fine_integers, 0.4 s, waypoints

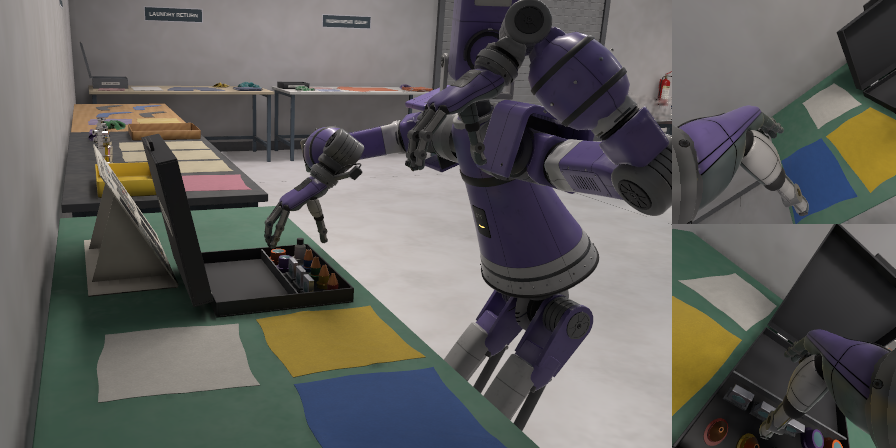R 450 -82 127, 0 0 -100, 100 0 0, 96, tips 15 -12 123, 21 105 124, 4 106 125, -13 107 122. L 351 364 383, 0 0 -100, -100 0 0, 96, tips 15 12 123, 21 -106 124, 4 -106 125, -13 -107 122. Base. Camera 854 1246 556, -33 -90 -27, -94 34 3
44964,-8191,12747,-22151,-22246,-65,9600,1472,-1174,12274,2109,10537,12434,384,10640,12542,-1265,10670,12190,35072,36425,38289,-22206,22221,14,9600,1501,1200,12308,2111,-10566,12423,399,-10620,12530,-1256,-10691,12154,0,0,0

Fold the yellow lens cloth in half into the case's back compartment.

44905,-6581,12646,-22151,-22246,-66,7324,1465,606,12403,2106,9085,12521,386,9311,12540,-1261,9416,12195,35743,35395,35759,-22207,22221,15,7924,1510,-214,12432,2107,-9120,12556,400,-9291,12528,-1252,-9335,12160,8,2,-1
